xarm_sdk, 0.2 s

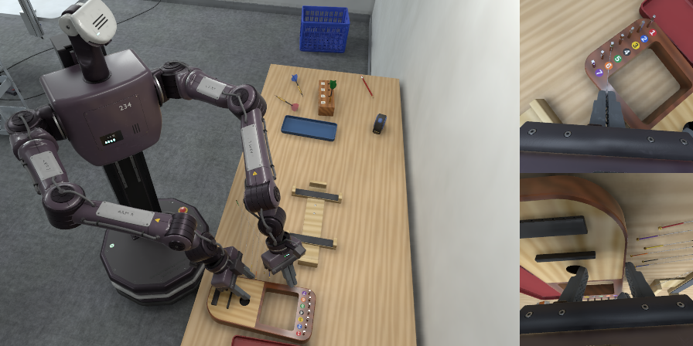R 683 108 837, 42 40 -81, -71 71 -1, 54. L 745 216 848, 49 1 -87, 3 -100 0, 1. Camera 1104 -138 1879, -55 37 -75, 56 83 1
right.set_servo_cartesian([682.6, 107.7, 837.3, -179.0, 35.5, -134.3])
right.set_gripper_position(417)
left.set_servo_cartesian([745.4, 216.1, 847.6, 179.9, -29.2, 1.7])
left.set_gripper_position(12)

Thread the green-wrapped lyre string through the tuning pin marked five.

right.set_servo_cartesian([680.8, 107.9, 832.4, -179.6, 34.9, -134.1])
right.set_gripper_position(341)
left.set_servo_cartesian([746.9, 215.7, 847.2, 179.9, -29.4, 1.8])
left.set_gripper_position(31)
